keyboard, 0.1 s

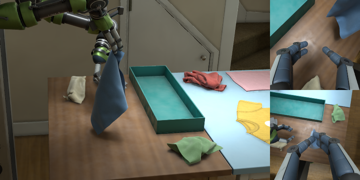R -50 453 1422, 43 89 16, 42 -4 -91, 0, tips 0 -7 146, 12 3 147, -12 3 147. L -81 658 1596, 29 86 -41, -70 -10 -71, 39, tips 0 29 146, 12 -28 147, -12 -28 147. Base. Camera 788, 1 39 92, 100 -4 0

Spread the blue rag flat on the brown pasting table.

R> w1 q1 L> d3 r1 s5 k2 e2 l1 x1
